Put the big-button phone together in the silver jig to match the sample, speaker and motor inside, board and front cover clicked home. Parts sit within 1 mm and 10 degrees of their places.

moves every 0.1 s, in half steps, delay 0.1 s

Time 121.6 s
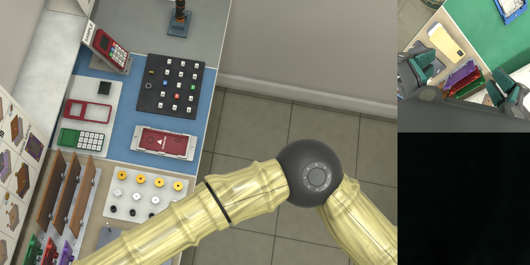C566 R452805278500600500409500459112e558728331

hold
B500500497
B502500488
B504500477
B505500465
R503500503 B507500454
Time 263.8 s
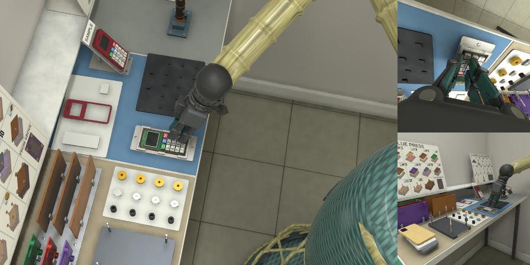C566 R505853406467593485486480403021e610762488

hold
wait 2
R501496498
R501492498
R500488500
R498486499
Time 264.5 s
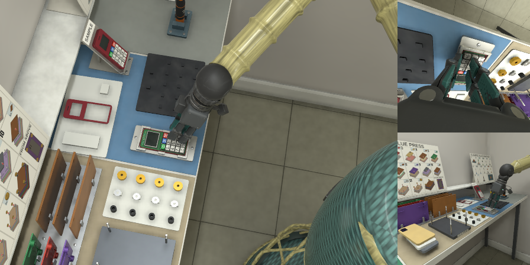C566 R505853406467593485486480403020e611761488

R498488499
hold
hold
hold
R496492500501500498540
R486484502503500499540
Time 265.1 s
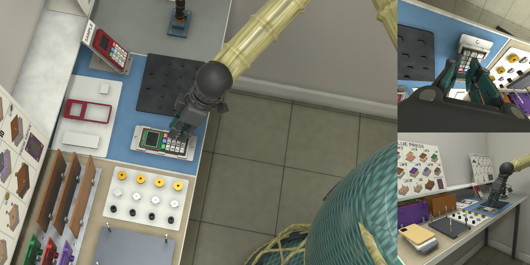C566 R505851406467593486486480403020e610759488

R463480510505500498540e473490488
R437482518507500494532e454492481
R407488526509500491500
R386494530509498491500
R373500533510498492500
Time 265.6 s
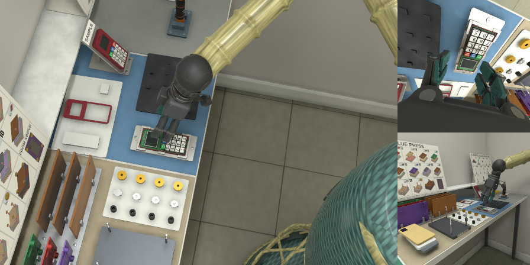C566 R489846411472596491486486402066e596756481

R369506538513500490500
R370512536513500490500e399516437
R380518534512498492500e407528439
R400520528511498494500
R422520522508500497500
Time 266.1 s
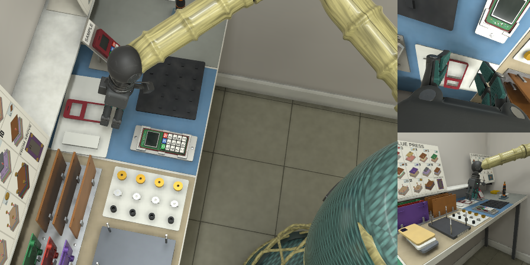C566 R456849420482598499487497401066e570761465

R452522514507500499500
R476520509504500500500
R491510505
hold
hold
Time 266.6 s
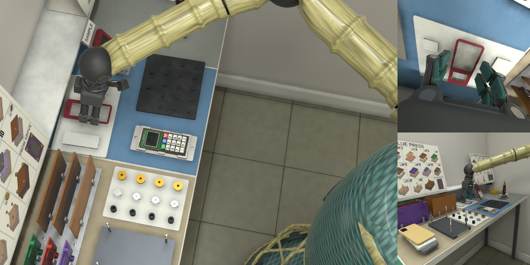C566 R446854423484599502487500401066e564764461

hold
hold
R500506500
R501510498
R501512498
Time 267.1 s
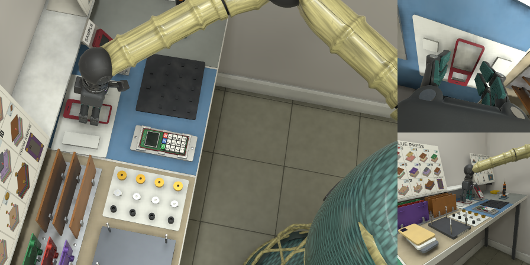C566 R446855423483599503487500401066e564765461

R501512498502500501500
hold
hold
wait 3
R500500500500500500480
hold
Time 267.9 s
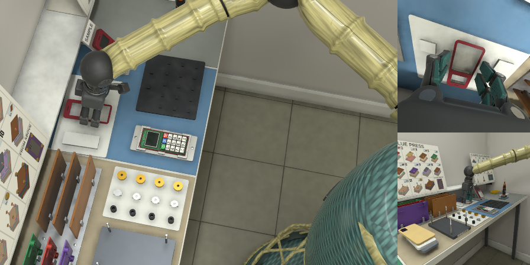C566 R446856423483598503487501401066e564765461

hold
hold
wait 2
R503496499
R508488497
R521480492500502500500
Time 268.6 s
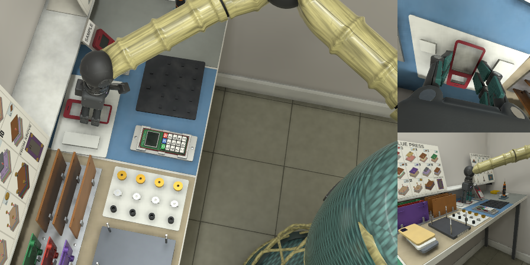C566 R447856423483598503487501401057e565764461

R542474484
R569472474
R591476464498502499500
R607484456
R618492452499502497500
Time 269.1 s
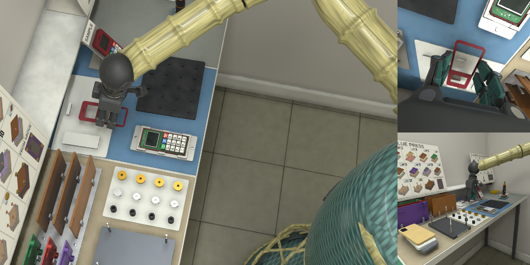C566 R461850417482598504485501401057e573757467

R621496451499502497500
R615502453e549484528
R601510460499502497500e540494524
R583518467
R557520475499502497500
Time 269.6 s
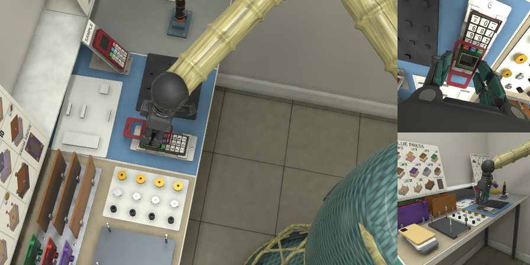C566 R493850404482598504483501401057e588750476

R533520486
R513514495
hold
hold
R501500498
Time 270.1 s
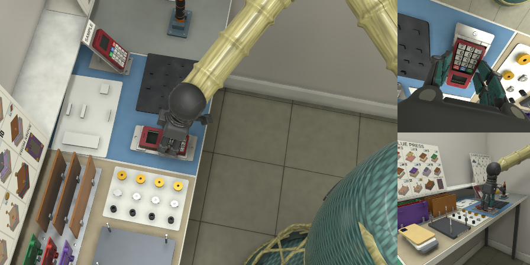C566 R499853402483599504482501402057e588751477

hold
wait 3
R500504500500498500500
hold
R500504500
hold
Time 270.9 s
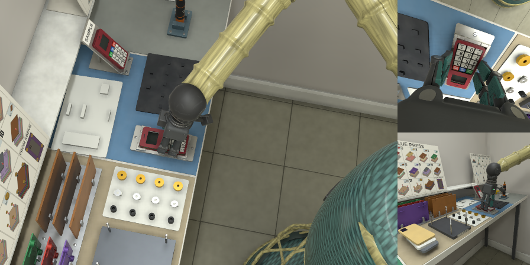C566 R499854401483599503483501401057e588751477

R499502497
hold
R500502500
hold
hold
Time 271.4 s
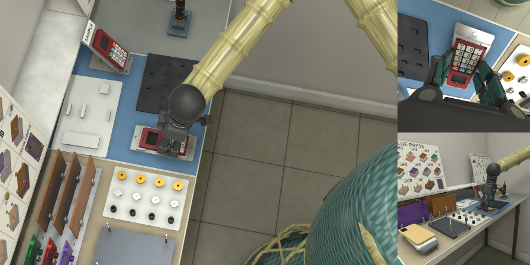C566 R499855401483599504483501401057e588752476

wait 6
R499500497
hold
hold
R500500500
hold
R500502500
hold
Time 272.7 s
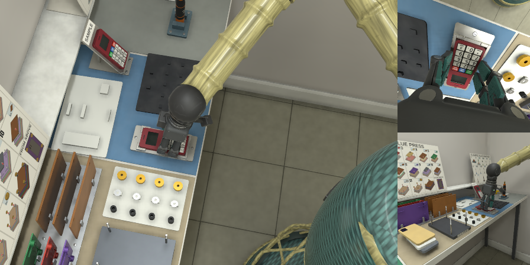C566 R499855401483599504483501401057e588752476

hold
hold
hold
R500500500500500500510
R500500500500500500506
hold
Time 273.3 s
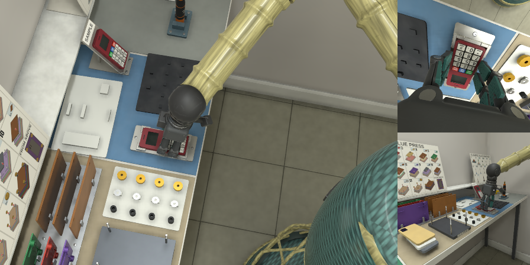C566 R499855401483599504483501401063e588752476

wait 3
R500496500
R498490499
R491486500
R475484502
R462488507
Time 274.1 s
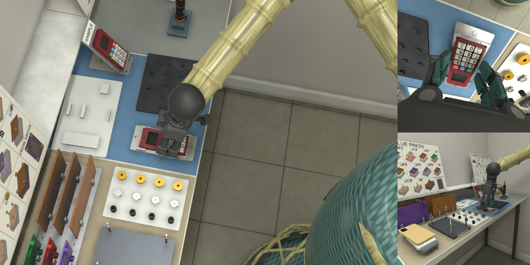C566 R498853401483599504483501401063e588751476

R457494507
R463500505500502500500
R477506503
R488506501
R496502500500500500500
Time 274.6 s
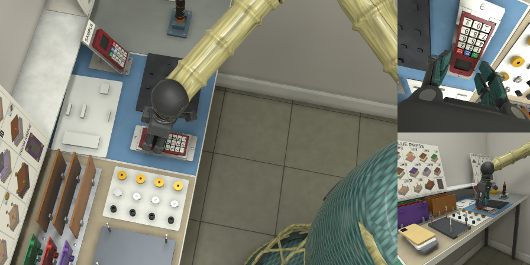C566 R489852403484599504482501402063e583751473

hold
hold
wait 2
R495500502500502500467
R489502504
R492504503
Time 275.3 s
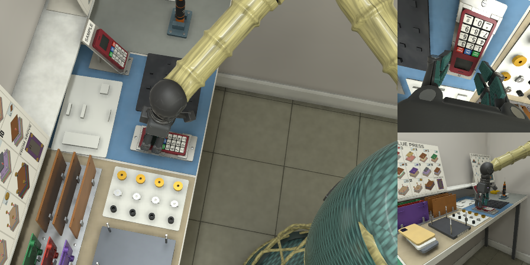C566 R488853403484599504482501402060e582752473

R498506499
R501506498e496510498
R501508498e496510498
R500510500e496508498
R500514500e499510502
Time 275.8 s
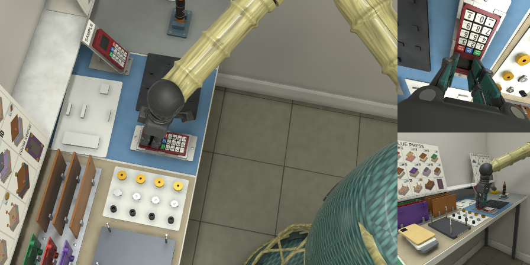C566 R487854403484599504481501402030e582753473

R500518500
R500520500
R500522500
hold
hold
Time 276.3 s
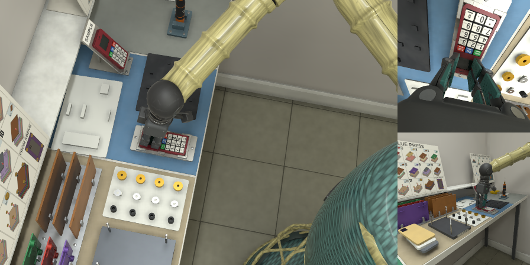C566 R487854403484599504482501402030e582754473

R502518501
R502512501
R500506500
R500500500
R500494500
R497492501
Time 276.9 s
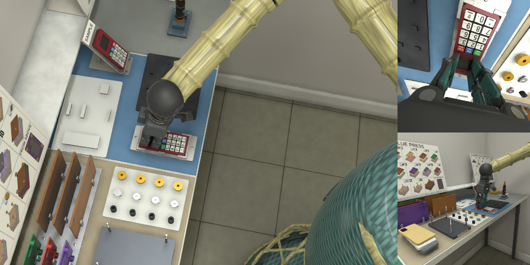C566 R487854403484599503482501402030e582753473

R496492500
R496496500
hold
hold
hold
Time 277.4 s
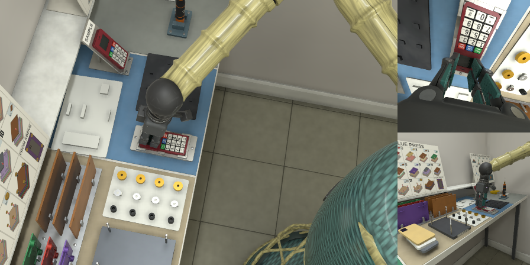C566 R486853404484599504482501402030e582753473

hold
R500500500500500500533
hold
hold
hold
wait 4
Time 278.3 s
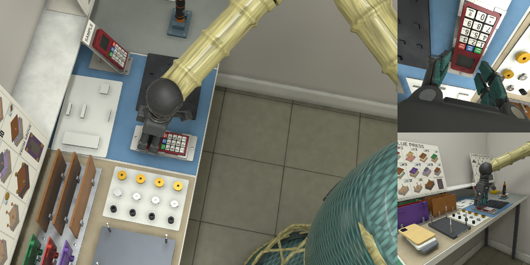C566 R486853404484599504482501402063e582753473

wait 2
R500502500
R500506500
R499510497
R499512497
R500510500498500499500
R500504500
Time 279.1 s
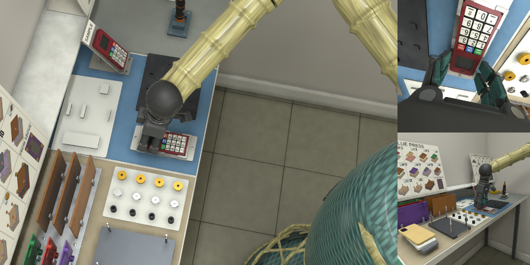C566 R486855403484599503482500402063e581754473

hold
hold
hold
hold
R500500500500500500490
hold
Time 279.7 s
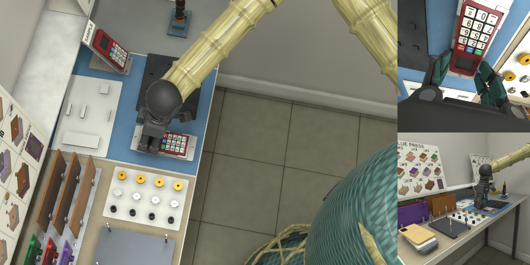C566 R486855404484599503482500402062e581754473

hold
R500500500500500500492
hold
hold
R500500500500500500504
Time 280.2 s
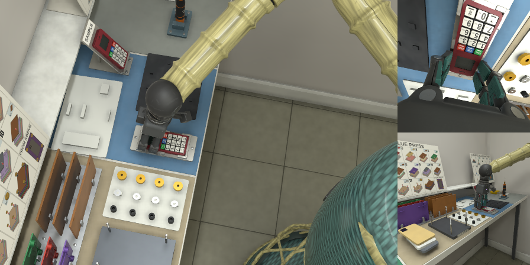C566 R486855404484599503482500402057e581754473

R500498500
hold
R500496500
hold
R501496498
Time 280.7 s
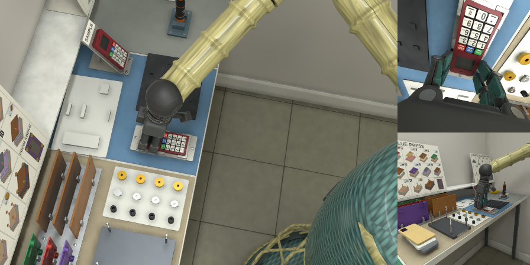C566 R486855404484599503482500402057e582754473

hold
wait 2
R500502500
hold
R500502500
R500502500
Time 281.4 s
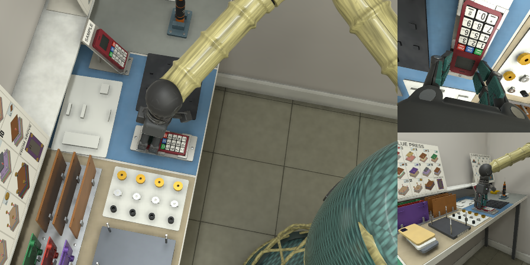C566 R486855404484599503482500402057e582754473

hold
hold
hold
R500502500500500500519
hold
hold
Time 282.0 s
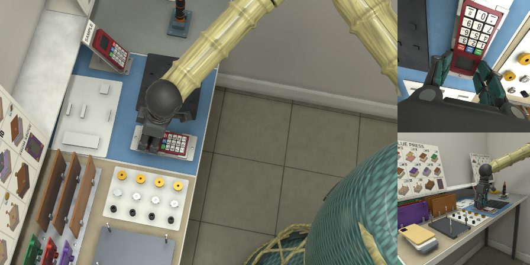C566 R486855404484599503481500402072e581754473

hold
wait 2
R501494498
R501482498
R510466498
R527450494
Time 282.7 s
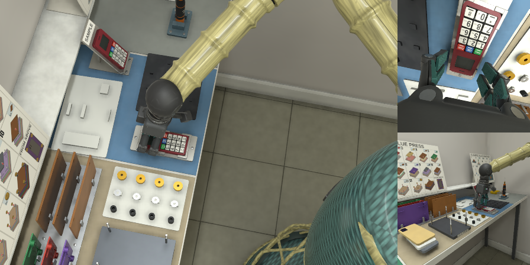C566 R486854403484599503481500402076e582753473

R543444493
R551444490e539466515
R543454491e534474513
R528468495
R514482498
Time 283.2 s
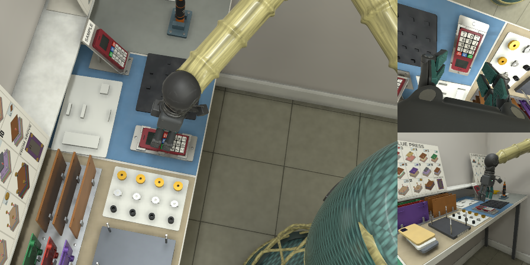C566 R497839401484599503482500402076e591743476

R505492498
hold
hold
hold
hold
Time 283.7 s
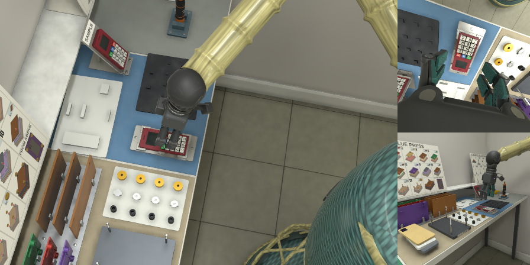C566 R499838401484599503482500402076e592743476

hold
hold
hold
hold
hold
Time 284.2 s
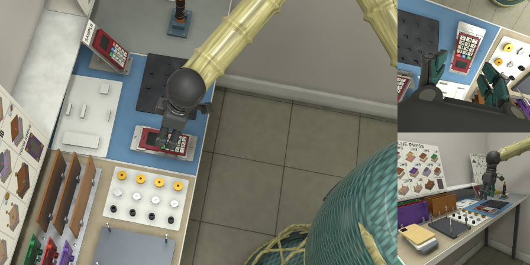C566 R499838401484599503482500402076e592743476

hold
hold
hold
R500500500
done
